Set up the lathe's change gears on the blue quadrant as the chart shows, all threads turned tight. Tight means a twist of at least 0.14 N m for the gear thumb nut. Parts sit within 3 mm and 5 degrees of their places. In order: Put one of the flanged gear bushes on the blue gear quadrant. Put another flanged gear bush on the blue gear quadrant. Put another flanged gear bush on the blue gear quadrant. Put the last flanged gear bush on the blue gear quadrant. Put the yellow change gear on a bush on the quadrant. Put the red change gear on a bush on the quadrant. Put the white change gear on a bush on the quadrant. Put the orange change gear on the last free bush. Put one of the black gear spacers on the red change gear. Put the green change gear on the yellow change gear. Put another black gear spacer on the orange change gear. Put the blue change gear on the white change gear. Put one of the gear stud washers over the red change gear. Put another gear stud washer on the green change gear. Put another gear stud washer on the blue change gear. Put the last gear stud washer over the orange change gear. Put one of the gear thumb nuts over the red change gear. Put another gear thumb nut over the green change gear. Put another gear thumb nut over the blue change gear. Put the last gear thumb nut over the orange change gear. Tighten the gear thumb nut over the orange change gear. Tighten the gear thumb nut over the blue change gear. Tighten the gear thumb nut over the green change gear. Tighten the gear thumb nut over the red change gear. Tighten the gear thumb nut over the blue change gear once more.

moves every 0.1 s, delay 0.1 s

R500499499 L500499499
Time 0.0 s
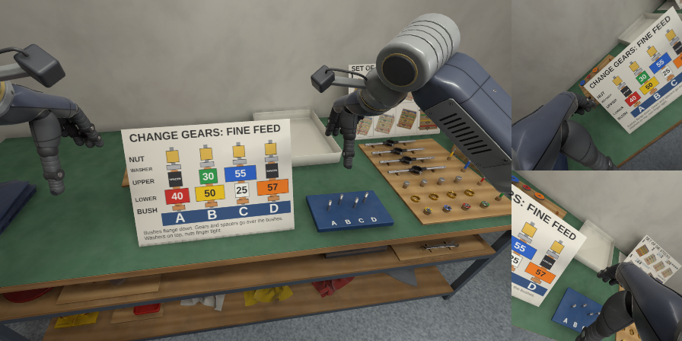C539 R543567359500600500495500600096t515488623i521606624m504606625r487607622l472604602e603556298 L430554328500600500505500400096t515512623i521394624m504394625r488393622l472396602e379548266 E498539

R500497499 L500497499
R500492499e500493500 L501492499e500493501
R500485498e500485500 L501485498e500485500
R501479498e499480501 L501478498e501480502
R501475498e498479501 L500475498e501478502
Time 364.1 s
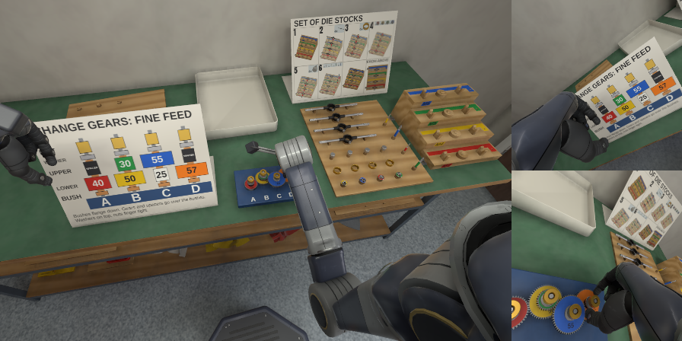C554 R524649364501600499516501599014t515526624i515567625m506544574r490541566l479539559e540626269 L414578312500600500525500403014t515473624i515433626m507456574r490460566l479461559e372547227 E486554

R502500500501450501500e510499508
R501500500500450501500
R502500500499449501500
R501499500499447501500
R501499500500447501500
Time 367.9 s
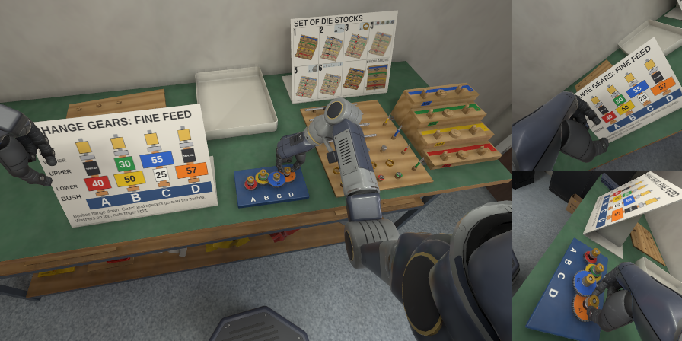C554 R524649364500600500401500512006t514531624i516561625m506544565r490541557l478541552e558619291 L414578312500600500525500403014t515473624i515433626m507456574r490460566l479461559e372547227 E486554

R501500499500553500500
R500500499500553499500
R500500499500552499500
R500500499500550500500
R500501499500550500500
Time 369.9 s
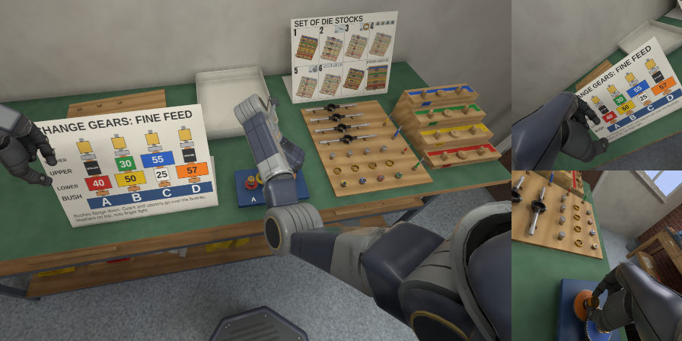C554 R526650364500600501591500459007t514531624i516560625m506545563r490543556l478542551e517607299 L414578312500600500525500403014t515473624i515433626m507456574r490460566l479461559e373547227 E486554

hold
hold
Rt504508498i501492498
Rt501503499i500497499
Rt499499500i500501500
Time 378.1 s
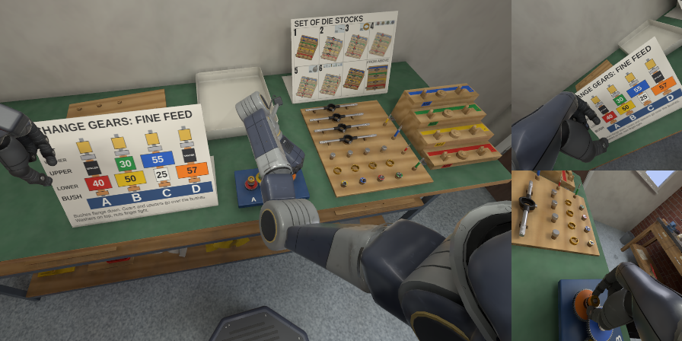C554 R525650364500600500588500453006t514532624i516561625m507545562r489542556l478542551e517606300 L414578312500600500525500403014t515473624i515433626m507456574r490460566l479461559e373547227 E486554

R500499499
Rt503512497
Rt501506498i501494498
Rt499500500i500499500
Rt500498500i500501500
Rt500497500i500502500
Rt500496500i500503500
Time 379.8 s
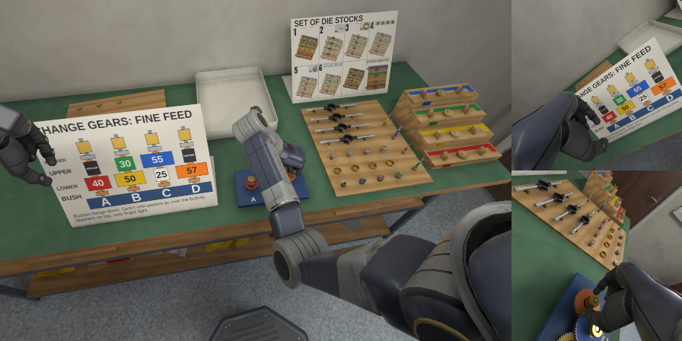C554 R525650364500600500597500526014t515527624i515568626m506543573r490540564l478540558e523616287 L414578312500600500525500403014t515473624i515433626m507456574r490460566l479461559e372547227 E486554

R502500500500447501500r500500502
R501501499500447501500t498498500
R501501499500447501500t498497500
R501500499500448501500t499499500
R502499500501449501500
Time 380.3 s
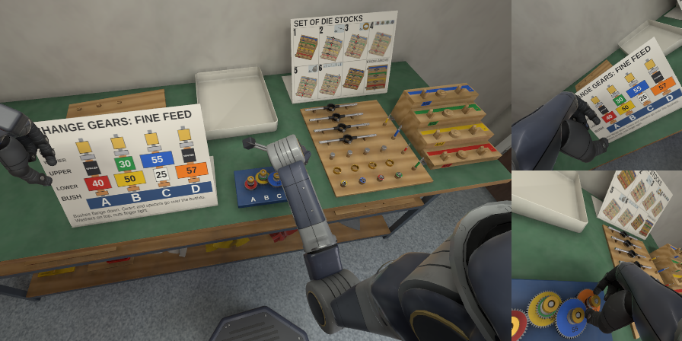C554 R524650364500600499530501595014t515526624i515568626m506543574r490540566l479539559e539626270 L414578312500600500525500403014t515473624i515433626m507456574r490460566l479461559e372547227 E486554

R502500500501449501500e514501499
R502500500500450501500e513499511
R502500500500450501500
R501500500500448501500
R501500500500447501500
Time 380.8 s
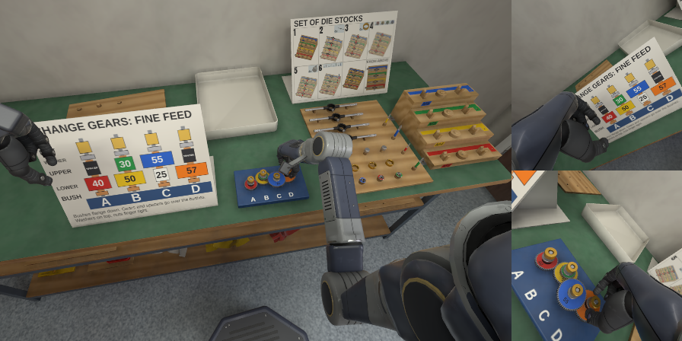C554 R524650364501600500439501579014t515526624i515568626m506543574r490540566l479539559e545626271 L414578312500600500525500403014t515473624i515433626m507456574r490460566l479461559e372547227 E486554

R502499500499447501500
R502499500499446501500
R502498500499446501500
R502498499499447501500
R501499499499447501500
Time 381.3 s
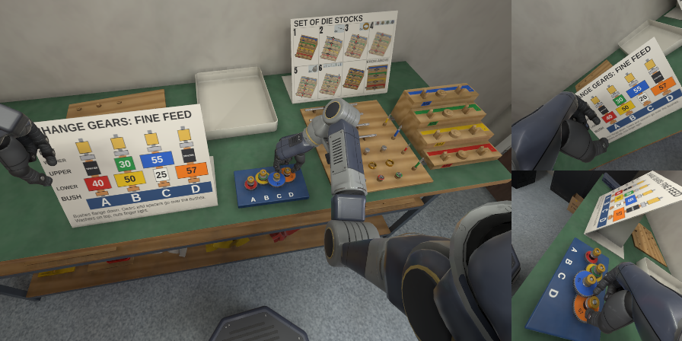C554 R524650364501600500400501491014t515526624i515568626m506543574r490540566l479539559e549618294 L414578312500600500525500403014t515473624i515433626m507456574r490460566l479461559e372547227 E486554

R501499499500448500500
R502499497500452500500
R501500496499456500500
R500500497500460500500i500502500e502472525
R500499499501465500500e507473522
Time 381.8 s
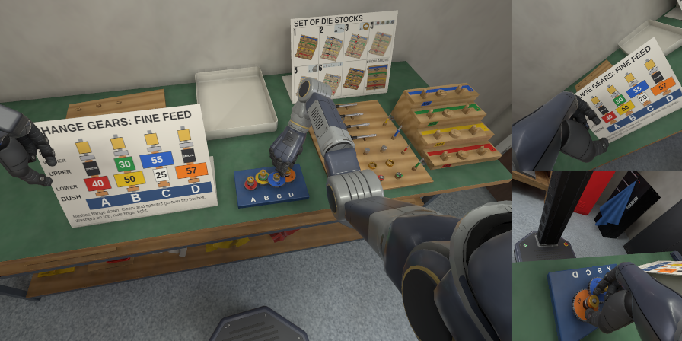C554 R524650363500600500446500416014t515526624i515567625m506543574r490540566l479539559e549603313 L414578311500600500525500403014t515473624i515433626m507456574r490460566l479461559e372547227 E486554

R502500500500477500500
hold
R501499498
hold
hold
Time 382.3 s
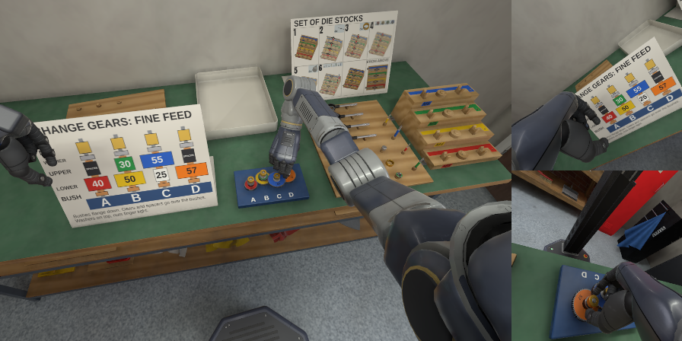C554 R524650363500600500471500404014t515526624i515567625m506543574r490540566l479539559e551595319 L414578312500600500525500403014t515473624i515433626m507456574r490460566l479461559e372547227 E486554

Rt500501500i500499500
Rt500505500i500496500
hold
Rt500504500i500496500
Rt500499500i500496500
Ri500496500
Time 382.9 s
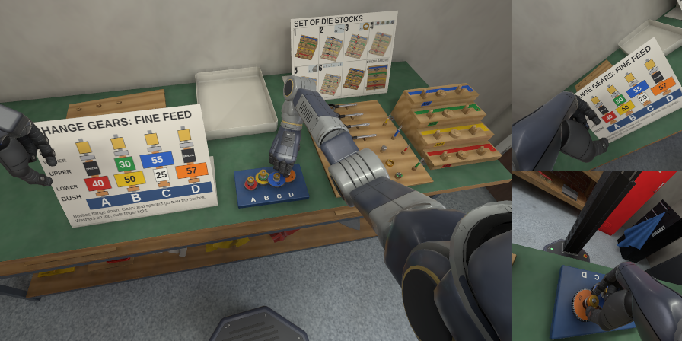C554 R524650363500600500471500404009t515530624i515563625m506543574r490540566l479539559e551596319 L414578312500600500525500403014t515473624i515433626m507456574r490460566l479461559e372547227 E486554

Rt500501500i500499500
Rt501508498i501494498m500500499r500501499l500500499
Rt501514496i502488496m500500497r500500497l500500497
Rt501516495i502485495l501500497
Ri502486495m500500497r500500497
R501499499500509500500m500500497r500500497l501501497
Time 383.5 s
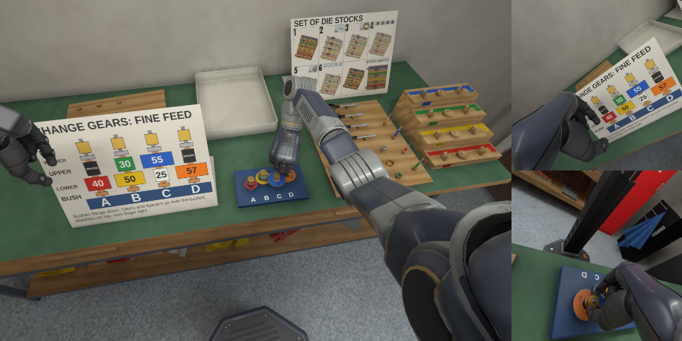C554 R524650363500600500471500404006t515531624i516561625m506543572r490540563l479539557e551596319 L414578312500600500525500403014t515473624i515433626m507456574r490460566l479461559e372547227 E486554

R501499499500523500500m500500497
R501499499501537500500t502515496m500500497r500500497l500500498
R501499499501548500500t503514496m500500497r500501497l500500498e517529473
R501500499500553500500t503509498i501492498m500500497l500500498
R501500499500554500500m500500497r500501498l500501498
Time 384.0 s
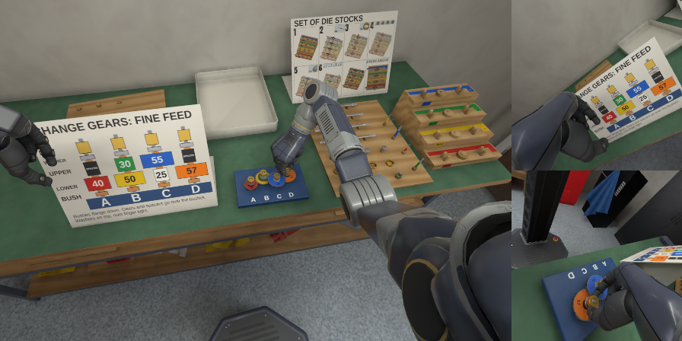C554 R524650363501600500421501439006t514531624i516560625m507544567r490540559l479540553e556604311 L414578311500600500525500403014t515473624i515433626m507456574r490460566l479461559e372547227 E486554

R501500499500554500500t503511497i501490497m500500497r500501498
R500500499500554500500t504513497i502488496m500501498l500501499
R500500499500555500500t504514496i502487495m500501498r500501499l500501499
R501500499500555500500t504515496i502486495m500501499r499501499
R500500498500554500500t504515495r499501499
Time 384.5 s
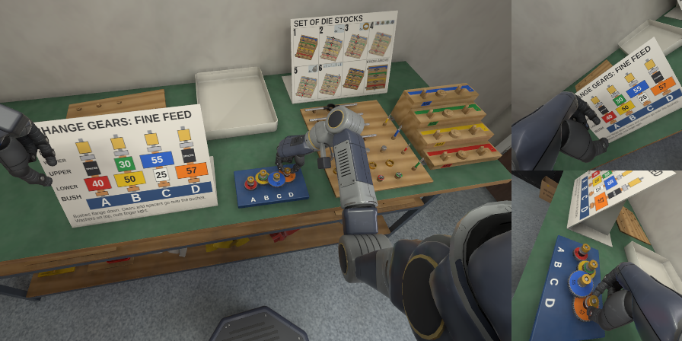C554 R525650364500600500407500537006t514531624i516561625m507545563r490542557l478541551e555621288 L414578312500600500525500403014t515473624i515433626m507456574r490460566l479461559e372547227 E486554

R500500498500553499500r500501499
R500501498500553499500
R499500498501552499500
R499500498501551499500e486502487
R499501499500551499500
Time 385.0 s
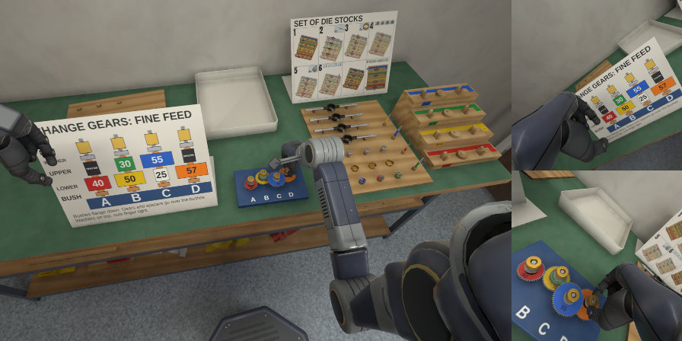C554 R525650364500600500480500598006t514532624i515561625m507545563r490543556l478541551e550626269 L414578312500600500525500403014t515473624i515433626m507456574r490460566l479461559e372547227 E486554

R499500499500552499500
R499500499500554499500
R499500499500554499500e476492531
R499500500499554499500
R498500500499554499500
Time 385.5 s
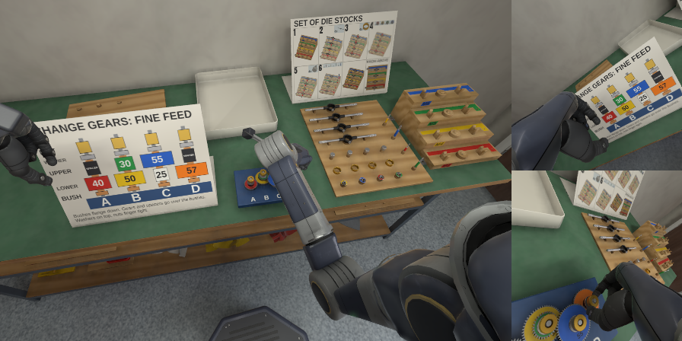C554 R525650364499600501572500570006t515531624i516561625m507545563r490543556l478541551e541625276 L414578312500600500525500403014t515473624i515433626m507456574r490460566l479461559e372547227 E486554

R499500500499554499500
R499499500499550499500
R499499500499541499500
R499499500499533499500
R500499500499527500500e475479516
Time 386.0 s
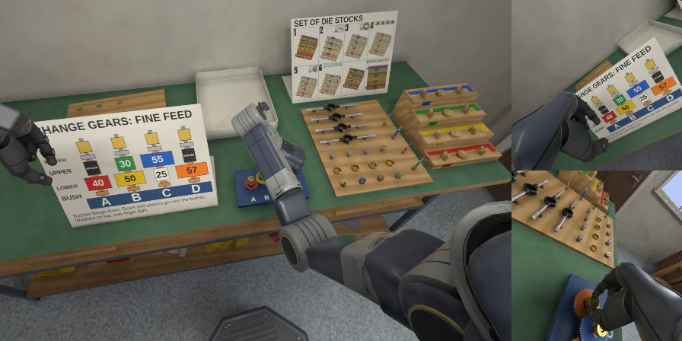C554 R525650364500600501599500487006t513531624i516561625m507545563r490543556l478541551e527614294 L414578312500600500525500403014t515473624i515433626m507456574r490460566l479461559e372547227 E486554

R500499500500522500500t506515496e473480511
R499499499500518500500e479482510
R499499499499512500500
R499499500499505500500
hold
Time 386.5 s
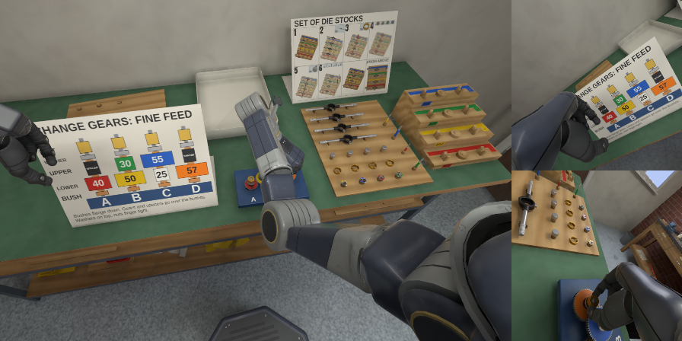C554 R525650363500600500589500455006t513532624i516561625m507545563r490543556l478541551e517606300 L414578312500600500525500403014t515473624i515433626m507456574r490460566l479461559e372547227 E486554

R500500500500500500500
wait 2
R500500499t503507498i501493498
R500500499500497500500t500499500i500499500
R500500499500486500500t500498500i500501500
R500500499500473501500t500497500i500502500
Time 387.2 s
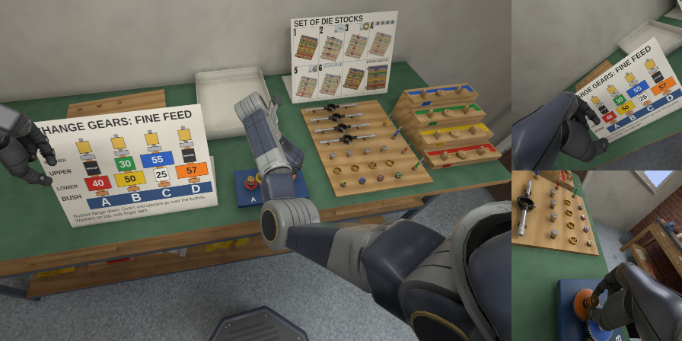C554 R525650363500600500590500456007t513531624i515562625m507545563r490543556l478541551e517606300 L414578312500600500525500403014t515473624i515433626m507456574r490460566l479461559e372547227 E486554

R500501498500461501500t500496500i500503500e510524471
R501500499500454500500t500497500
R501499499500452500500
R501500499500452500500m500500502r500499502l500499501
R501501499500451500500t500499500i500501499m500499505r500498503l501498502
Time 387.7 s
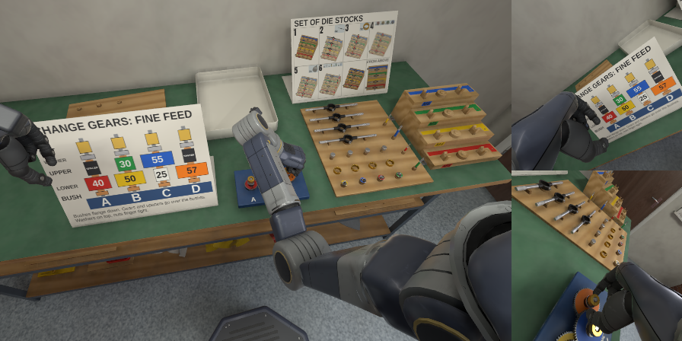C554 R525650364500600500597500526013t514527624i515566626m507545563r490543556l478541551e525618284 L414578312500600500525500403014t515473624i515433626m507456574r490460566l479461559e372547227 E486554

R502501498500451500500i500501500m500498503
R501501498500451500500t497496501m500500502r500500502l500500502
R501500499500451500500m500500501l500500501
R501500499500451501500t500499500m500500502r500500503l500500502
R502501500500452501500r500500503
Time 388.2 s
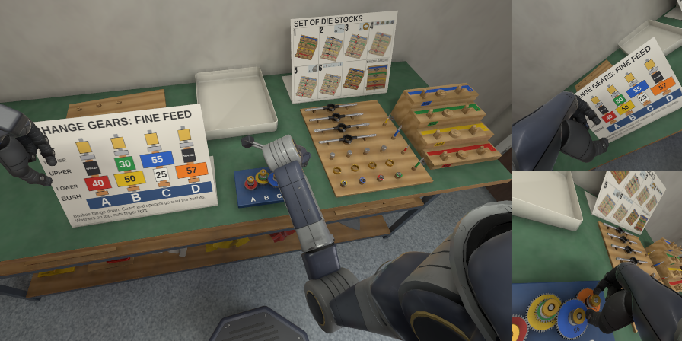C554 R524650364501600499537500593015t514526624i515567626m507544567r490541559l478540553e540626270 L414578312500600500525500403014t515473624i515433626m507456574r490460566l479461559e372547227 E486554

R502500500500452501500t501501500m500500502r500500504l500500502
R502500500500452501500m500500502
R501499501501458502500m500500502l500500502
R501499500500466502500m499500502r500500502
R501499500500480501500m499500502l500500502
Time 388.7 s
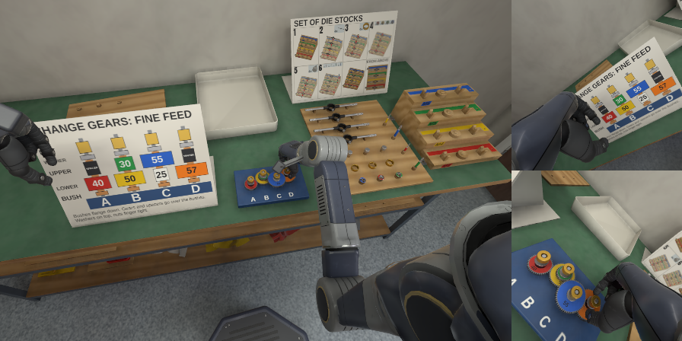C554 R524650364501600500453500588014t514526624i515567626m507543570r490541564l478540556e543626270 L414578312500600500525500403014t515473624i515433626m507456574r490460566l479461559e372547227 E486554

Rm500500502
R501500499m500500502r500499501l500500502
Rm500500502l501500501
Rl501500501
Rm500501502
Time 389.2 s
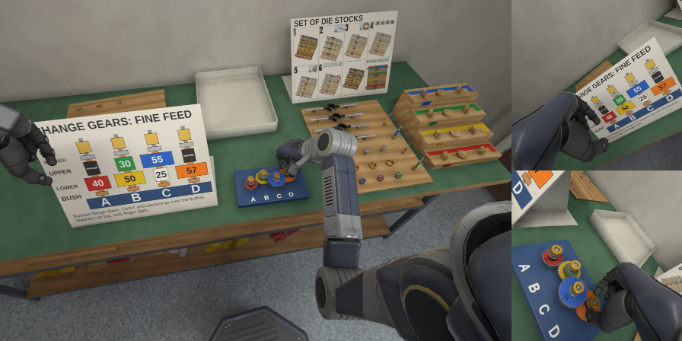C554 R524650364500600500438500578014t514527624i515567626m506543573r490540566l479539559e543625273 L414578312500600500525500403014t515473624i515433626m507456574r490460566l479461559e372547227 E486554

Rm500501501
hold
R501499499500498500500
R502499499500495500500
R503500500
R502500500500502500500
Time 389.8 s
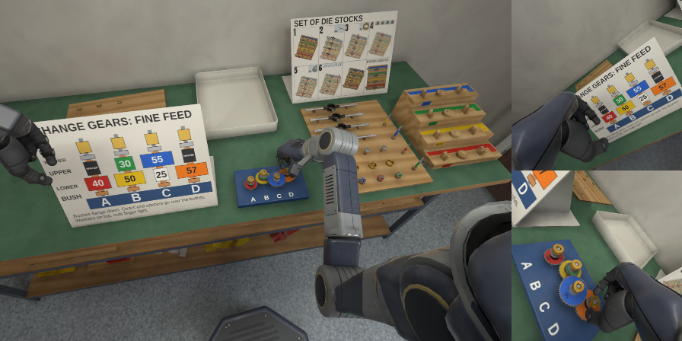C554 R525650364500600500435500576014t514527624i515567626m506544574r490540566l479539559e543625274 L414578312500600500525500403014t515473624i515433626m507456574r490460566l479461559e372547227 E486554

R501499500500504500500
R500499499500503500500
hold
R501500499
hold
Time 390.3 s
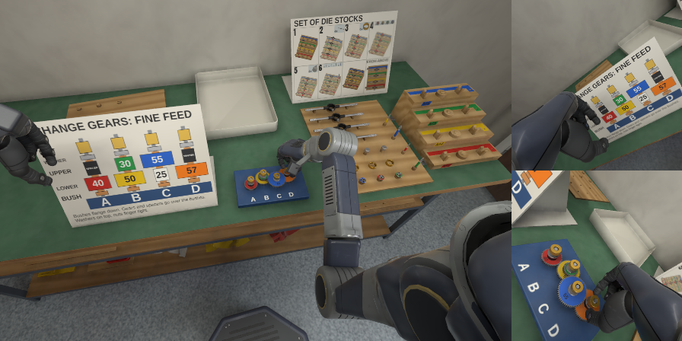C554 R525650364500600500438500579014t514527624i515567626m506544574r490540566l479539559e543625273 L414578312500600500525500403014t515473624i515433626m507456574r490460566l479461559e372547227 E486554

hold
Rt501504500i500495500
Rt501505500i500494500
Rt500505500i500494500
Rt500504500i501494500
Rt500504499i501494498
Rt501511496i502487495m500500497r500500498l500500498
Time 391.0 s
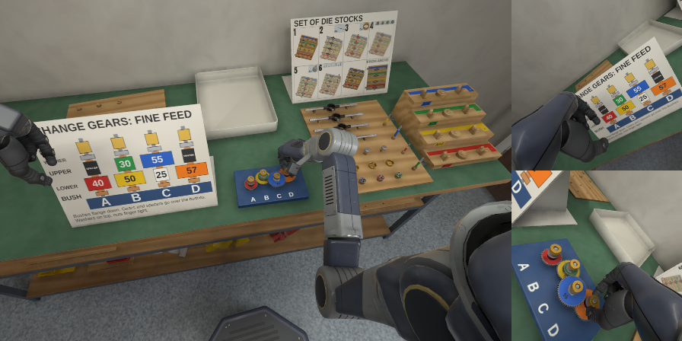C554 R525650364500600500438500579007t515530625i516562626m506544574r490540566l479539559e543625273 L414578312500600500525500403014t515473624i515433626m507456574r490460566l479461559e372547227 E486554

Rt502518493i503481492r500500497
Rt502519493i503480492m500500497l501500497
Rm500500497r500500497
Rm500500497r500500497l501500498
Rm500500497l500500498
Rm500500497r500500497l500500498
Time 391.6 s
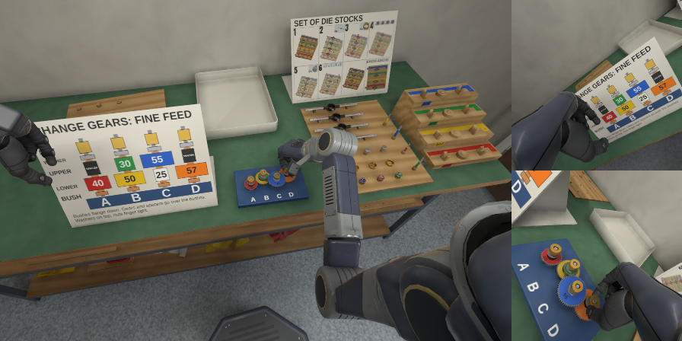C554 R525650364500600500438500579006t515532624i515561625m506544569r491540562l479540556e543625273 L414578312500600500525500403014t515473624i515433626m507456574r490460566l479461559e372547227 E486554

R501499499500502500500
R501499498500513500500m500500497r499500497l500501498
R500499498500525500500
R500499499500531500500m500500497r500501498l500501498
R501499499500532500500
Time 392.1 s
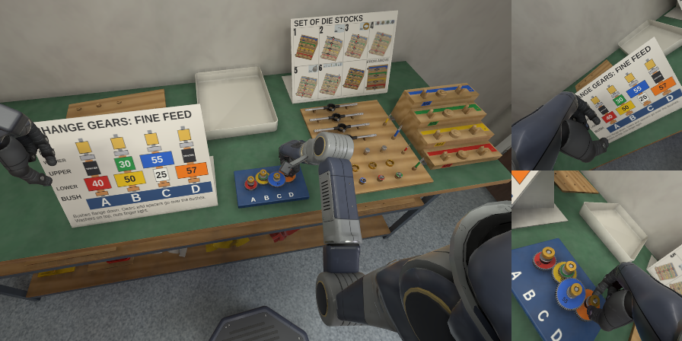C554 R525650364500600500454500589006t513532624i515561625m507544565r490540558l479540552e543626270 L414578312500600500525500403014t515473624i515433626m507456574r490460566l479461559e372547227 E486554

R501499499500532500500
R501499499500533499500t507518494m500501499r499502499l500501499
R502499499500533499500
R501499499500532500500
R500499499500532500500t509518494r500501499
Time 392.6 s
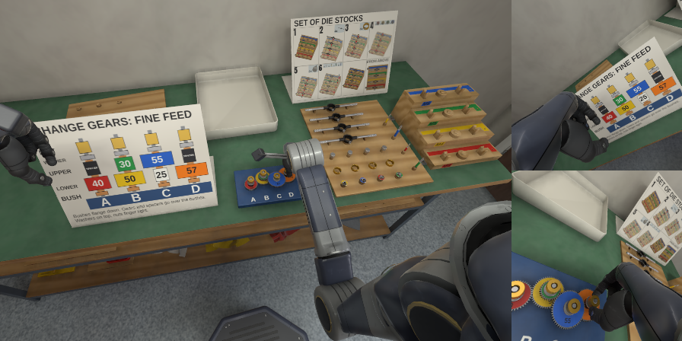C554 R525650364500600500513500599005t511532623i516560625m507545563r490542556l478542551e542626267 L414578312500600500525500403014t515473624i515433626m507456574r490460566l479461559e372547227 E486554

R499499499500532499500
R498499499500532499500t510518494i503483493
R497499500500530500500
R496498501500518500500
R496498501500506500500t512517494i503484494
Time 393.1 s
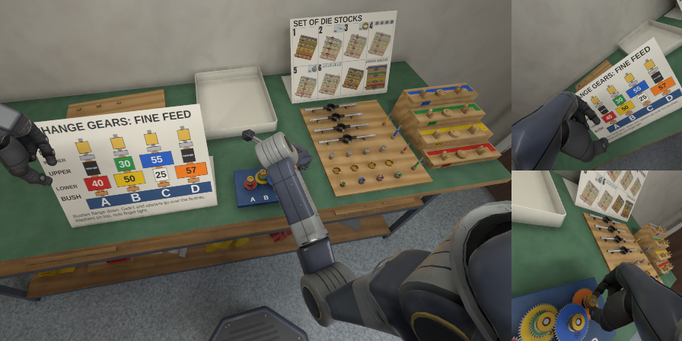C554 R526650364500600500566500575003t510533623i516558624m507545563r490543556l478542550e535624274 L414578312499600500525500403014t515473624i515433626m507456574r490460566l479461559e372547227 E486554

hold
hold
R500500499500500500500t514517494
hold
hold
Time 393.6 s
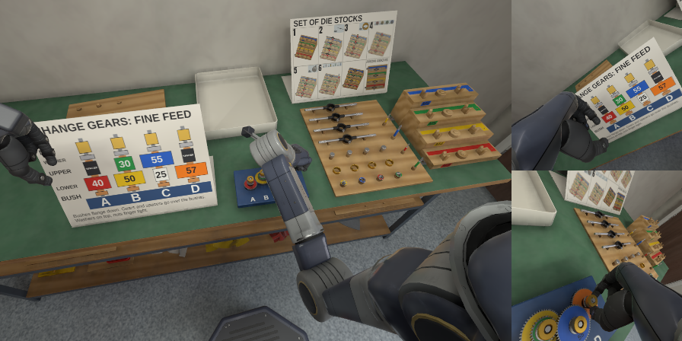C554 R526650363501600500571499571003t511534623i517558624m507545563r490543556l478542550e535624275 L414578312499600500525500403014t515473624i515433626m507456574r490460566l479461559e372547227 E486554

R497499502
hold
Rt507511497i501491497
Rt502503499i500498499
Rt500499500i500501500
Rt501498500i500502500
Rt502497500i500503500
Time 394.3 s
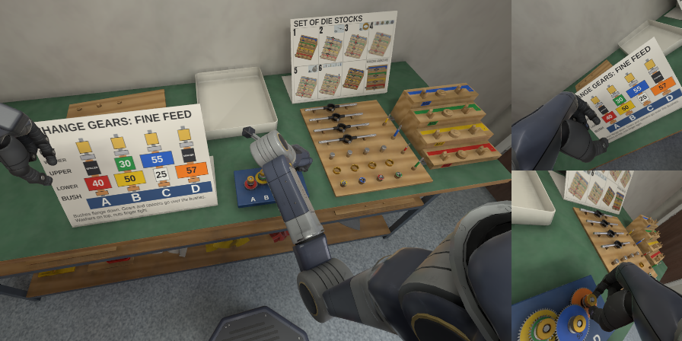C554 R526650363501600500571499570004t511533623i516559625m507545563r490543556l478542550e535624275 L414578312500600500525500403014t515473624i515433626m507456574r490460566l479461559e372547228 E486554

Rt502497500
Rt502498500i500502500
hold
R501499500500495501500
R499499500500483501500i500502500m500499504r500499502l500499501
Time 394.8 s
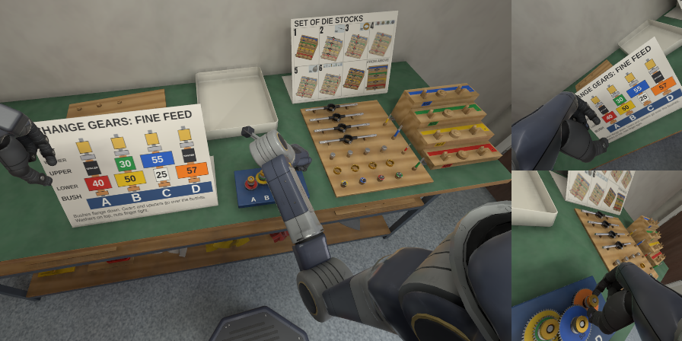C554 R526650363501600500571499571010t513529623i516563625m507545563r490543556l478542550e535624275 L414578312500600500525500403014t515473624i515433626m507456574r490460566l479461559e372547227 E486554

R498500500500471501500t501499501m500499505l501497503
R500500500500463501500i499502500m500499506r500498506l501498505
R502499499500459500500t501499501i499502501m500500502r500499504
R502499499500458500500t501499501m500500502l500500502
R501500499500458501500i500501500m500500502r500500502l500500502
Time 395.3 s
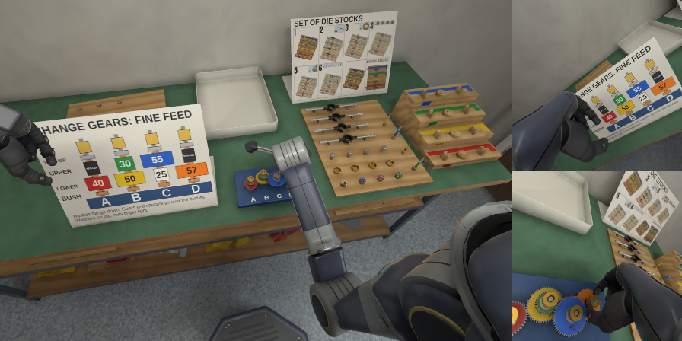C554 R525650364500600499524500597012t514528624i515566625m507544568r490541561l479539555e541626268 L414578312500600500525500403014t515473624i515433626m507456574r490460566l479461559e372547227 E486554

R501500500500458501500t501499500
R501499500501459501500m500500502r500500502l500500502
R501499500501463501500m499500502r500500502l500500502
R501499499500470501500m499500502r500500502
R501499499500483500500m500500502r500500502l501500502
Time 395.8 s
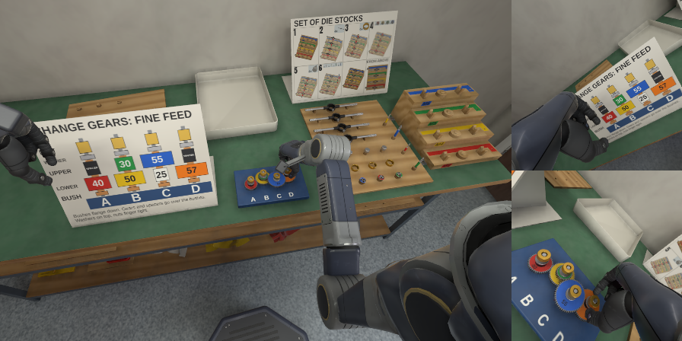C554 R525650364500600500450500587014t515526624i515567625m507544571r490541564l478539558e543626271 L414578312500600500525500403014t515473624i515433626m507456574r490460566l479461559e372547227 E486554

Rm500500502
Rm500500502
hold
hold
hold
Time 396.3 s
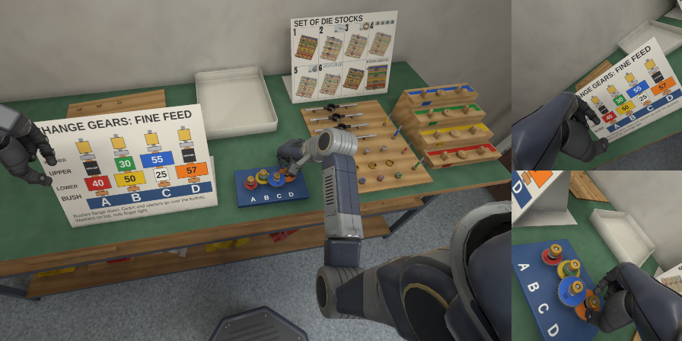C554 R525650364500600500438500578014t515526624i516567625m506543574r490541566l479539560e543625273 L414578312500600500525500403014t515473624i515433626m507456574r490460566l479461559e372547227 E486554

hold
hold
R501500499
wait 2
R501500499500496501500
R501499500500494501500
R502499500500499500500
R501499499500504500500
R500499499500504500500
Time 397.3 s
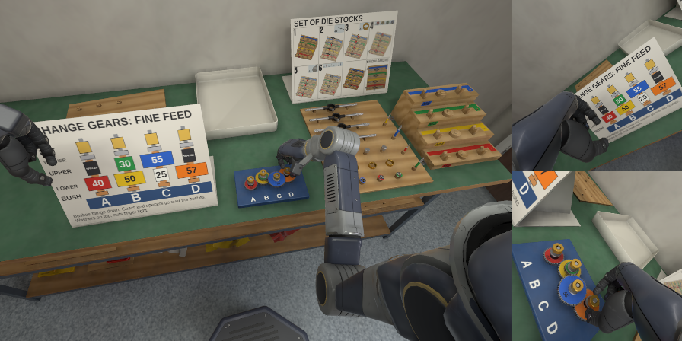C554 R525650364500600500435500576014t515526624i516567625m506543574r490541566l479539560e543625274 L414578312500600500525500403014t515473624i515433626m507456574r490460566l479461559e372547227 E486554

hold
R501500499
hold
Rt500504500i500497500
Ri500496500
Rt500504500
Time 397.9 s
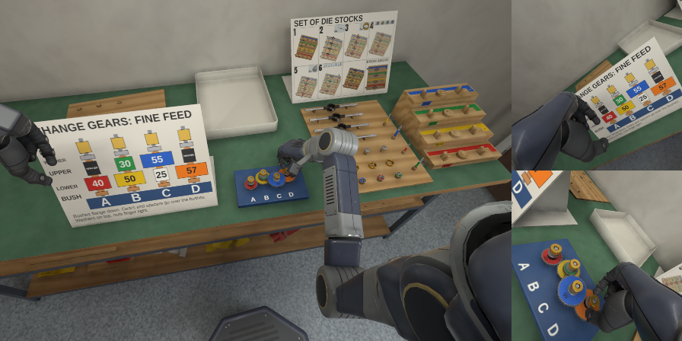C554 R525650364500600500438500578011t515528624i516566625m506543574r490541566l479539560e543625274 L414578312500600500525500403014t515473624i515433626m507456574r490460566l479461559e372547227 E486554

Rt500504500i500496500
Rt500504500i500496500
Rt500500499i500499500
Rt501511496i502489496m500500499r500500499l500500499
Rt503523491i504477490m500500497r500500497l500500497
Rt503531487i505471486
Rm500500497r500500497l501500497
Rm500500497r500500497
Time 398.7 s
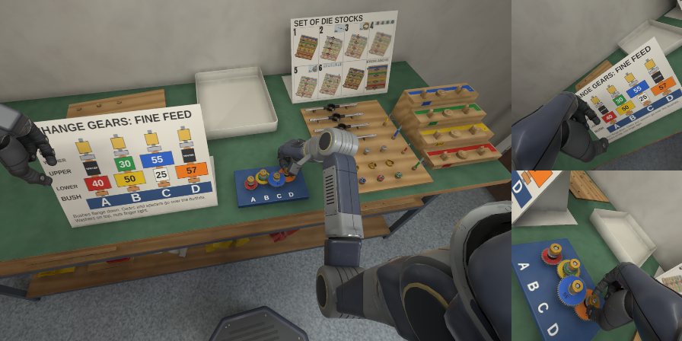C554 R525650364500600500438500578005t515532624i517561625m506544572r490541563l479539557e543625273 L414578312500600500525500403014t515473624i515433626m507456574r490460566l479461559e372547227 E486554

Rm500500497l501501498
R501499499500501500500t504529487m500500497r500500497l500500498
R501499499500507500500
R501499499500513500500m500500497r500501497l500500498
R501499499501516500500
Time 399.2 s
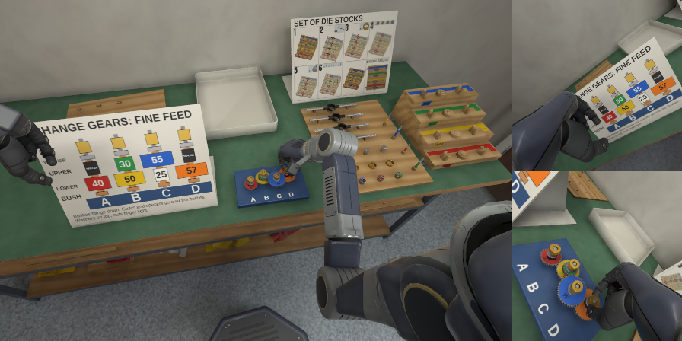C554 R525650364500600500441500581004t515533624i516561625m506544567r490540559l479539554e543626273 L414578312500600500525500403014t515473624i515433626m507456574r490460566l479461559e372547227 E486554

R501499499501516500500m500500497l500501498
R501499500500516500500t507529487r499501499
R501499500500516500500
R501499500500516500500m500501499r500501499l500501499
R501499499500516500500t509526489i504475489m500501499r500501499
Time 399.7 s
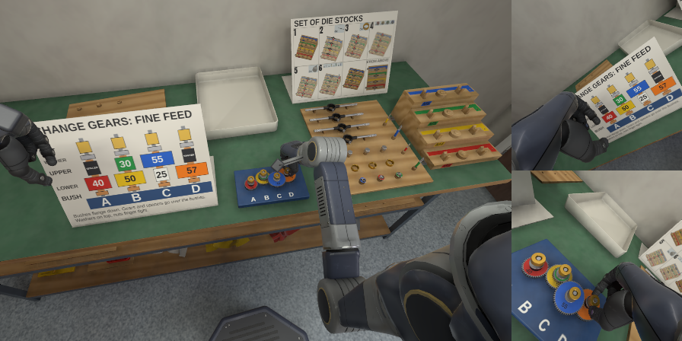C554 R525650364500600500468500595004t511533623i517561625m506544564r490542557l479540552e544626268 L414578312500600500525500403014t515473624i515433626m507456574r490460566l479461559e372547227 E486554

R500499499500516500500t509522492i502480492m500501499l500501499
R500499499500516500500t510525490i504477490
R498499499500516500500t510528488i505475489
R498499499500516500500t510529487i505474488
R498499499500516500500
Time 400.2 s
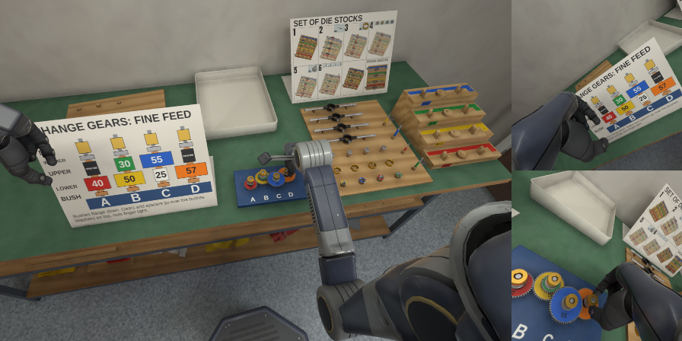C554 R525650364500600500498500600004t512534623i516560624m506545563r490543556l478542550e543627267 L414578312499600500525500403014t515473624i515433626m507456574r490460566l479461559e372547227 E486554

R497499499500514500500
R494499499500508500500t510526488
Rt507525489i505475488
R491498499
hold
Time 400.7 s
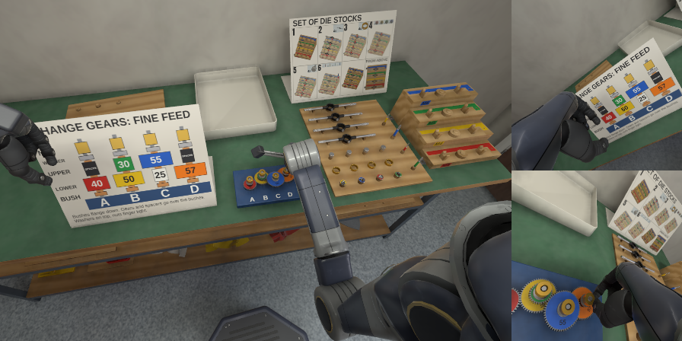C554 R526650364500600500519500598000t511546619i517554623m506545562r490543556l478542550e541626267 L414578312499600500525500403014t515473624i515433626m507456574r490460566l479461559e371547227 E486554

R499499498500500500500t508515493i505476488
Ri505476488
hold
Rt507513494i505476487
hold
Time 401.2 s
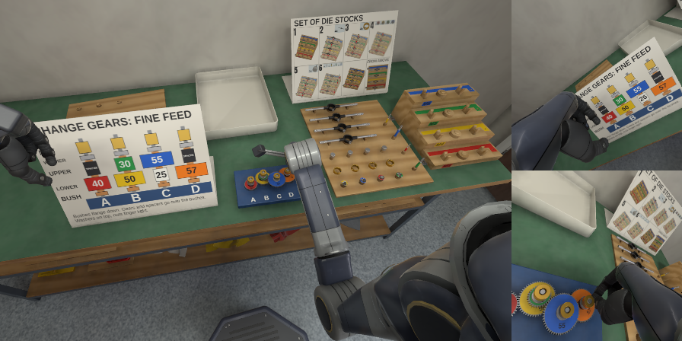C554 R528650364501600501520499598000t510552617i517552623m506545562r490543556l478542550e542626267 L414578312500600500525500403014t515473624i515433626m507456574r490460566l479461559e372547227 E486554

R500499499500500500500
Rt509513494i505476487
Rt509513493i505478488
hold
R500499499500500500500t508512492i506479488
